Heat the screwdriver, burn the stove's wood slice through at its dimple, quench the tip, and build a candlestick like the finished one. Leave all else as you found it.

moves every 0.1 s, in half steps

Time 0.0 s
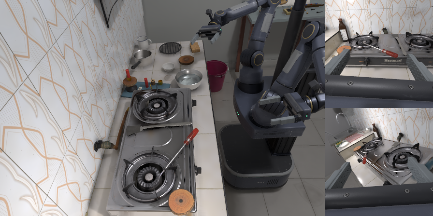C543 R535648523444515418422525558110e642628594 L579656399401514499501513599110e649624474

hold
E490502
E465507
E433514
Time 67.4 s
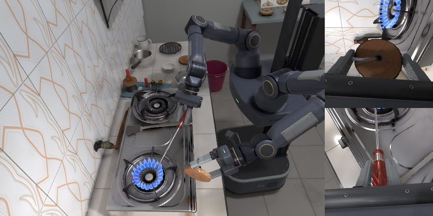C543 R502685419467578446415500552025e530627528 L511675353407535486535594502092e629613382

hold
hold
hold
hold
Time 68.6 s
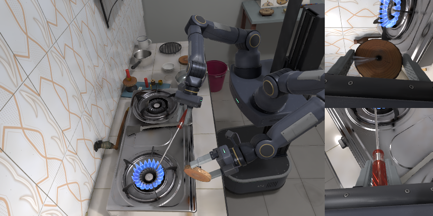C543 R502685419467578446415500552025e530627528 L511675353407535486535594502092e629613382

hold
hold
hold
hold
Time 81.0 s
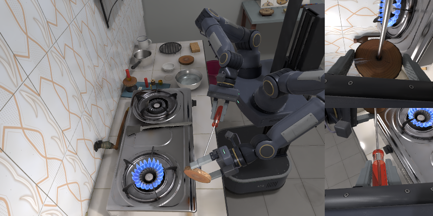C543 R536666402470572437410500543025e542616516 L511676352407535486535594502092e629614382

hold
hold
hold
hold
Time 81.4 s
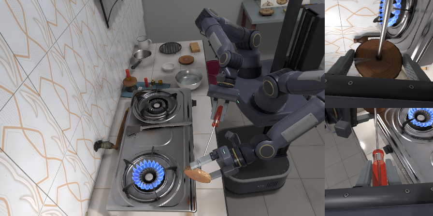C543 R536666402470572437410500543025e542616516 L511676352407535486535594502092e629614382

hold
hold
hold
hold
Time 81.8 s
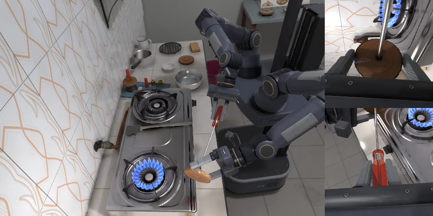C543 R536666402470572437410500543025e542616516 L511676352407535486535594502092e629614382

hold
hold
hold
hold
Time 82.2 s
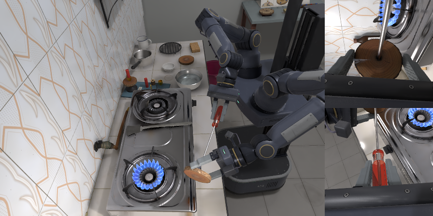C543 R536666402470572437410500543025e542616516 L511676352407535486535594502092e629614382

hold
hold
hold
hold
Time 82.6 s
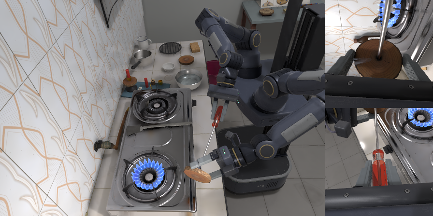C543 R536666402470572437410500543025e542616516 L511676352407535486535594502092e629614382

hold
hold
hold
hold
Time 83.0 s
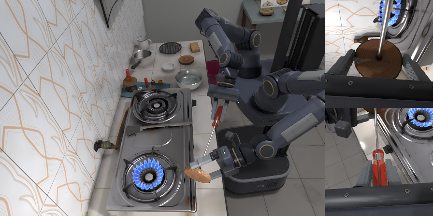C543 R536666402470572437410500543025e542616516 L511676352407535486535594502092e629614382

hold
hold
hold
hold
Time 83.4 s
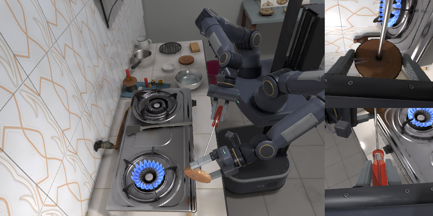C543 R536666402470572437410500543025e542616516 L511676352407535486535594502092e629614382

hold
hold
hold
hold
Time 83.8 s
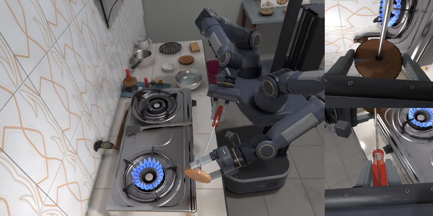C543 R536666402470572437410500543025e542616516 L511676352407535486535594502092e629614382

R506496518e494500508
R513492536
R514490554500500500500
R505494561
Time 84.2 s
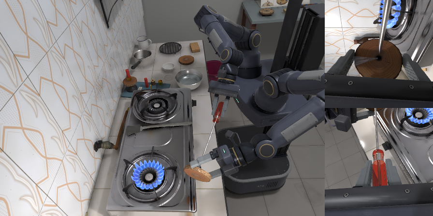C543 R538665408470572437410500543025e541613522 L511675353407535486535594502092e629613382

R470506557503504497500
R431520549506508496500
R409528542506508496500
R403530539505508498500
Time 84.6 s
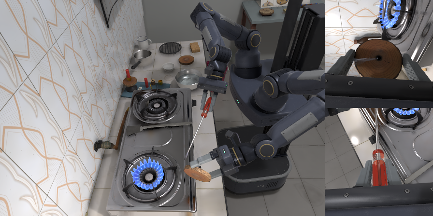C543 R525669419469575441412500547025e537615531 L511675353407535486535594502092e629614382

R405532534505508498500
R414534524505508498500
R437540506503506499500
R457544488
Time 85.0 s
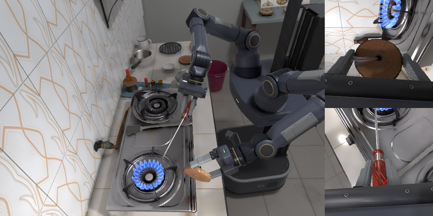C543 R507677423468578446414500552025e532622533 L511675353407535486535594502092e629614382

R475540481
R486532481
R496518490
hold
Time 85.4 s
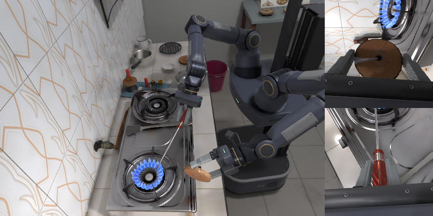C543 R502685419467578446414500552025e530627528 L511675353407535486535594502092e629613382

R501496503500500500500
hold
hold
hold
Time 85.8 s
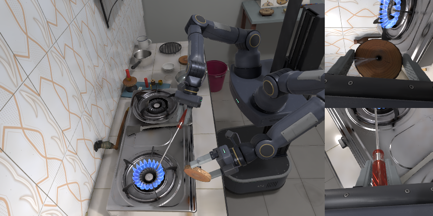C543 R502685419468578446414500552025e530627528 L511675353407535486535594502092e629613382

hold
hold
hold
hold
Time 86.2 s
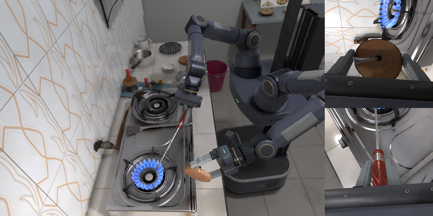C543 R502685419468578446414500552025e530627528 L511675353407535486535594502092e629614382

hold
hold
hold
hold
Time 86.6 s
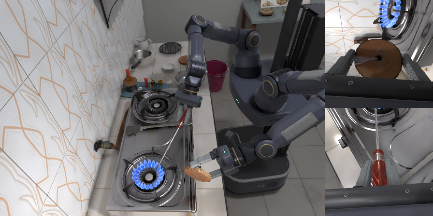C543 R502685419468578446414500552025e530627528 L511675353407535486535594502092e629614382

hold
hold
hold
hold
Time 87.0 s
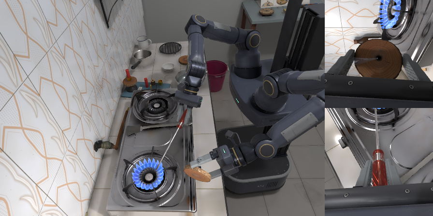C543 R502685419468578446414500552025e530627528 L511675353407535486535594502092e629613382

hold
hold
hold
hold
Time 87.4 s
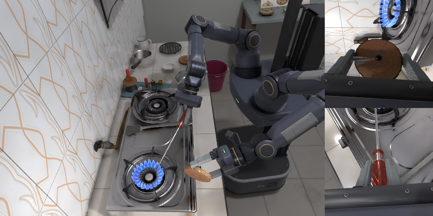C543 R502685419468578446414500552025e530627528 L511675353407535486535594502092e629613382

hold
hold
hold
hold
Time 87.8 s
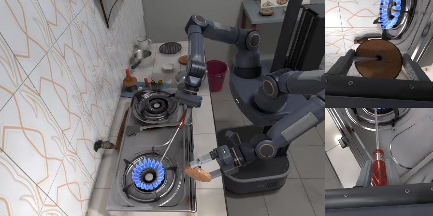C543 R502685419468578446414500552025e530627528 L511675353407535486535594502092e629613382

hold
hold
hold
hold
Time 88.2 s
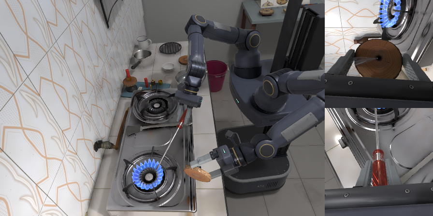C543 R502685419468578446414500552025e530627528 L511675353407535486535594502092e629613382

hold
hold
hold
hold
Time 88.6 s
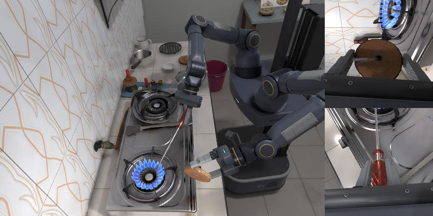C543 R502685419468578446414500552025e530627528 L511675353407535486535594502092e629613382

hold
hold
hold
hold
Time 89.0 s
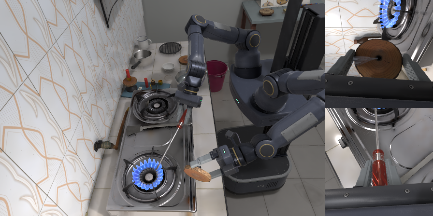C543 R502685419468578446414500552025e530627528 L511675353407535486535594502092e629613382

hold
hold
hold
hold
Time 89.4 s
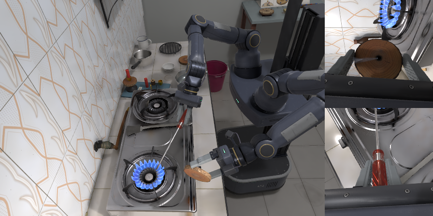C543 R502685419468578446414500552025e530627528 L511675353407535486535594502092e629613382

hold
hold
hold
hold
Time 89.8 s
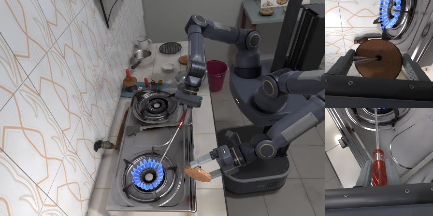C543 R502685419468578446414500552025e530627528 L511675353407535486535594502092e629613382

hold
hold
hold
hold
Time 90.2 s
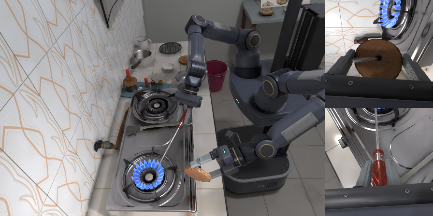C543 R502685419468578446414500552025e530627528 L511675353407535486535594502092e629613382

hold
hold
hold
hold
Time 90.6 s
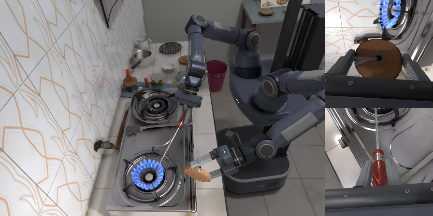C543 R502685419468578446414500552025e530627528 L511675353407535486535594502092e629613382

hold
hold
hold
hold
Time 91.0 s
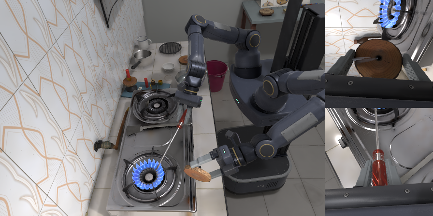C543 R502685419468578446414500552025e530627528 L511675353407535486535594502092e629613382

hold
hold
hold
hold
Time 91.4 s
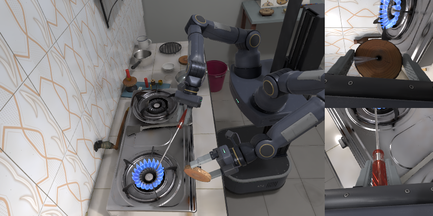C543 R502685419468578446414500552025e530627528 L511675353407535486535594502092e629613382

hold
hold
hold
hold
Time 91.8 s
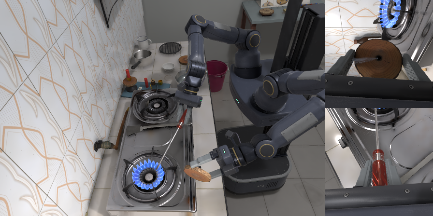C543 R502685419468578446414500552025e530627528 L511675353407535486535594502092e629613382

hold
hold
hold
hold
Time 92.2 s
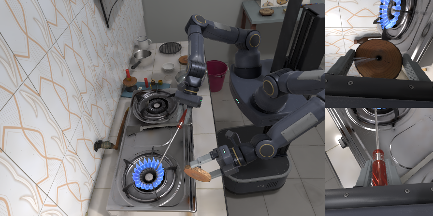C543 R502685419468578446414500552025e530627528 L511675353407535486535594502092e629613382

hold
hold
hold
hold
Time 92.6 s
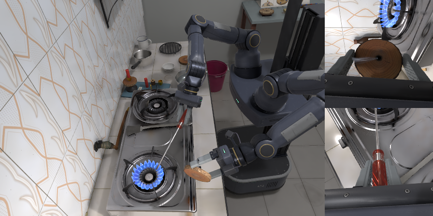C543 R502685419468578446414500552025e530627528 L511675353407535486535594502092e629613382

hold
hold
hold
hold
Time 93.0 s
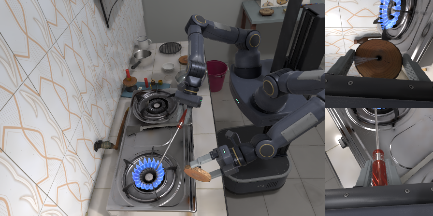C543 R502685419468578446414500552025e530627528 L511675353407535486535594502092e629613382

hold
hold
hold
hold
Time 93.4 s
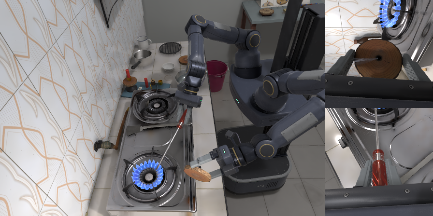C543 R502685419468578446414500552025e530627528 L511675353407535486535594502092e629613382

hold
hold
hold
hold
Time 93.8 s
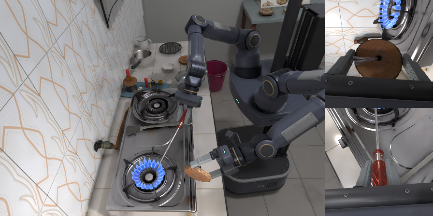C543 R502685419468578446414500552025e530627528 L511675353407535486535594502092e629613382

hold
hold
hold
hold
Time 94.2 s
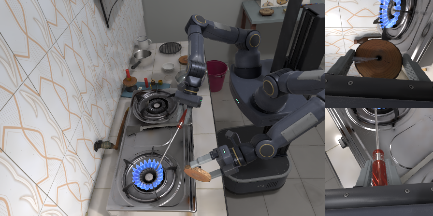C543 R502685419468578446414500552025e530627528 L511675353407535486535594502092e629613382

hold
hold
hold
hold
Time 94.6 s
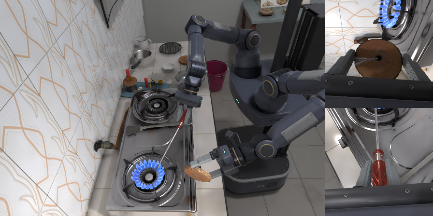C543 R502685419468578446414500552025e530627528 L511675353407535486535594502092e629613382

hold
hold
hold
hold
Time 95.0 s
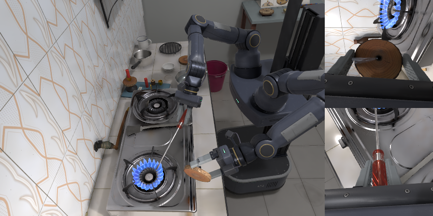C543 R502685419468578446414500552025e530627528 L511675353407535486535594502092e629613382

hold
hold
hold
hold
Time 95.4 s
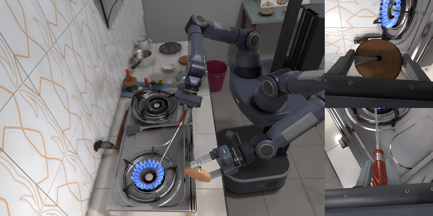C543 R502685419468578446414500552025e530627528 L511675353407535486535594502092e629613382

hold
hold
hold
hold
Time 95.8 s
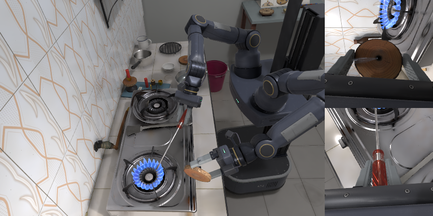C543 R502685419468578446414500552025e530627528 L511675353407535486535594502092e629613382

hold
hold
hold
hold
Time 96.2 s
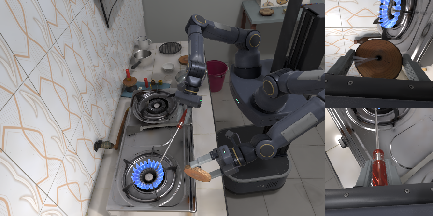C543 R502685419468578446414500552025e530627528 L511675353407535486535594502092e629613382

hold
hold
hold
hold
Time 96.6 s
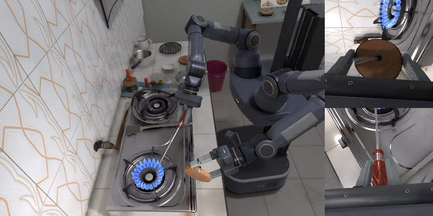C543 R502685419468578446414500552025e530627528 L511675353407535486535594502092e629613382

hold
hold
hold
hold
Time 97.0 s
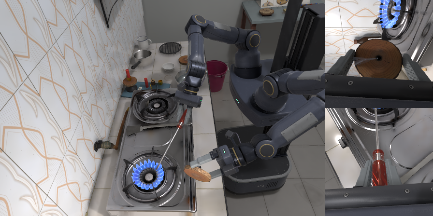C543 R502685419468578446414500552025e530627528 L511675353407535486535594502092e629613382

hold
hold
hold
hold
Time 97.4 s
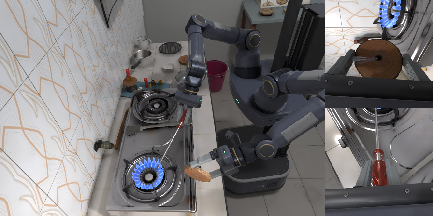C543 R502685419468578446414500552025e530627528 L511675353407535486535594502092e629613382

hold
hold
hold
hold
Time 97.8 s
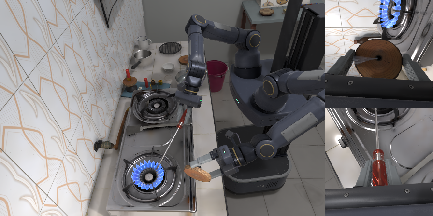C543 R502685419468578446414500552025e530627528 L511675353407535486535594502092e629613382

hold
hold
hold
hold
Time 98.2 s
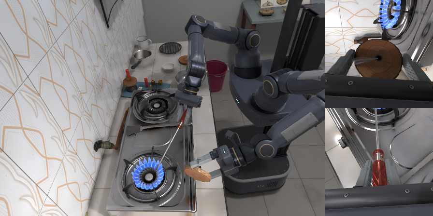C543 R502685419468578446414500552025e530627528 L511675353407535486535594502092e629613382

hold
hold
hold
hold
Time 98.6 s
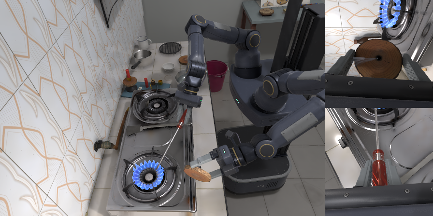C543 R502685419468578446414500552025e530627528 L511675353407535486535594502092e629613382

hold
hold
hold
hold
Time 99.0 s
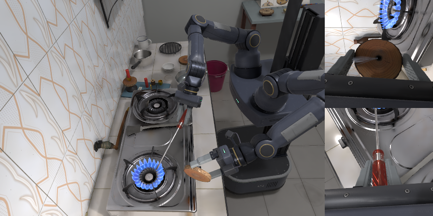C543 R502685419468578446414500552025e530627528 L511675353407535486535594502092e629613382

hold
hold
hold
hold
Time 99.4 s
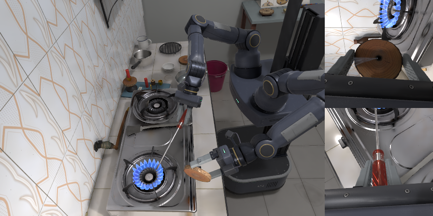C543 R502685419468578446414500552025e530627528 L511675353407535486535594502092e629613382

hold
hold
hold
hold
